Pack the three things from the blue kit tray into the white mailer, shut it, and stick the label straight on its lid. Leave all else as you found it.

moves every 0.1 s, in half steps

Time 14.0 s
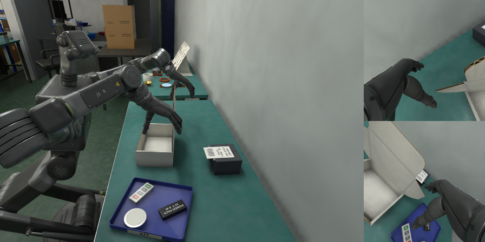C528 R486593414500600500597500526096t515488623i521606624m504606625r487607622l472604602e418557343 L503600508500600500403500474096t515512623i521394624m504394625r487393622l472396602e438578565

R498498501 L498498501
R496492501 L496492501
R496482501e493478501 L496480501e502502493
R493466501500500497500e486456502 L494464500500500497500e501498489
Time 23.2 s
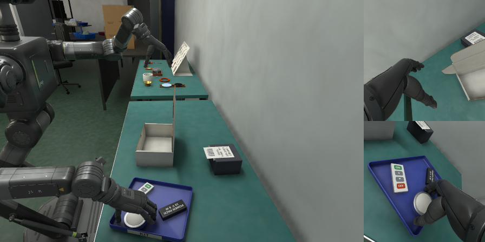C528 R469644363499600500597501526083t515498624i521596626m504596625r488597622l472594607e370586342 L474559506500600500402500479096t515512623i521394624m504394625r487393622l472396602e407553553

Rt500513500i500489500m500488500r500488500l500488503
Rt500512500i500490500m500488500r500488500l500494501
Rt500505500i500491500m500495500r500495500l500499499
Rt500505500i500501500m500499500r500497500
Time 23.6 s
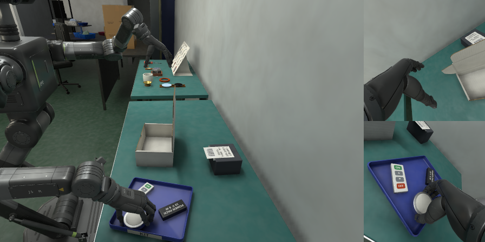C528 R469644363499600500597501526066t515506624i521586626m504587625r488585622l473582611e370586342 L474559506500600500402500479096t515512623i521394624m504394625r487393622l472396602e407553553

Rt500517499i500496500m500497499l499504498
Rt501529497i500491500m500494499l499504498
Rt501529496i499487499m500491499l499504498
Rt502528496i499483499m500487499r500499500l499502498
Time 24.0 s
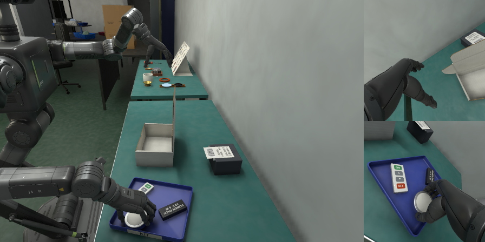C528 R469644363499600500597501526063t515511624i521588626m504590625r488584622l473583611e370586342 L474559506500600500402500479096t515512623i521394624m504394625r487393622l472396602e407553553

Rr500498500l499501498
hold
Rt501528495r500498500
hold
R498492501
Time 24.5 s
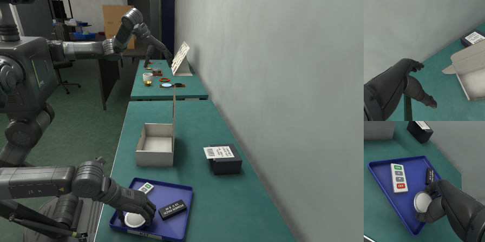C528 R469644363499600500597501526063t516510625i521588626m503589625r488583622l472583609e370586342 L474559506500600500402500479096t515512623i521394624m504394625r487393622l472396602e407553553

R498484501m501487498r500496500
R498468507
R498450515
R501440534500502500500
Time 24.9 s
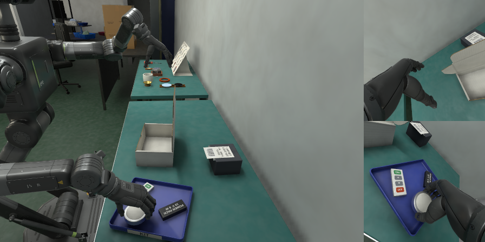C528 R469639364499600500597501526063t516510625i521587626m504588625r487582622l472583609e370584341 L474559506500600500402500479096t515512623i521394624m504394625r487393622l472396602e407553553

R502442560500504500500
R504448587500506500500
R503454606500508500500
R502460618502508499500
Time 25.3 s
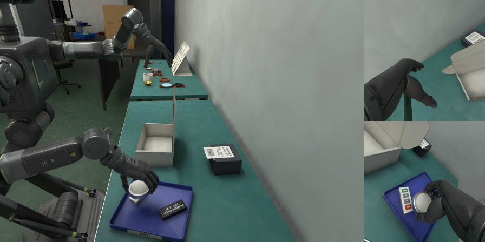C528 R470628383499600500598501521063t516510625i521587626m504588625r487582622l472583609e375584342 L474559506500600500402500479096t515512623i521394624m504394625r487393622l472396602e407553553

R500464625502508499500t500529495
R499466626500508500500
R497466630500508500500
R497470630500508500500
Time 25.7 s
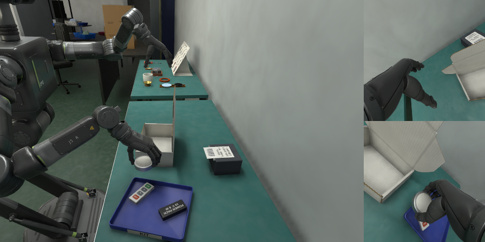C528 R470621408500600500599500515063t516510625i521587626m504588625r487582622l472583609e387594353 L474559506500600500402500479096t515512623i521394624m504394625r487393622l472396602e407553553

R498476629502508499500
R498480629502510499500
R500484628500510500500
R503488628500508500500
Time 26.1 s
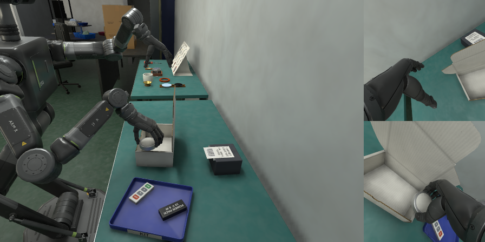C528 R470618434500600500600500508063t516510625i521587626m504588625r487582622l472583609e401602372 L474559506500600500402500479096t515512623i521394624m504394625r487393622l472396602e407553553

R507492629500508500500t499529495
R510498627500508500500
R516502624499508498500
R518504615500508497500
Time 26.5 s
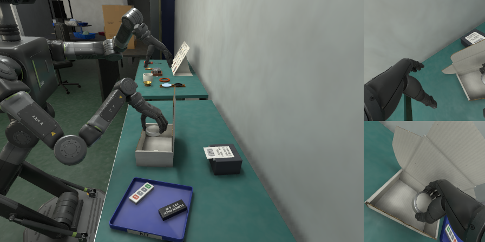C528 R473618460500600500600500502063t515510624i521587626m504588625r487582622l472583609e412605395 L474559506500600500402500479096t515512623i521394624m504394625r487393622l472396602e407553553

R518504596502506499500
R513504566502504499500
R506502534
R501500513
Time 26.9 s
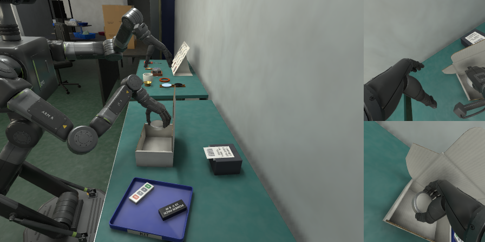C528 R476620472500600500600500500063t515510624i521587626m504588625r487582622l472583609e415604409 L474559506500600500402500479096t515512623i521394624m504394625r487393622l472396602e407553553

hold
R497496500500500500500
hold
hold
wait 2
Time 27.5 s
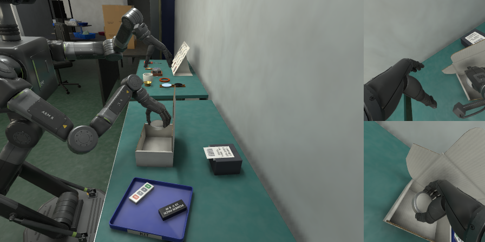C528 R476619472500600500600500500063t515510624i521587626m504588625r487582622l472583609e415604409 L474559506500600500402500479096t515512623i521394624m504394625r487393622l472396602e407553553

R499498498
hold
R497498497
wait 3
R500516500500502500500
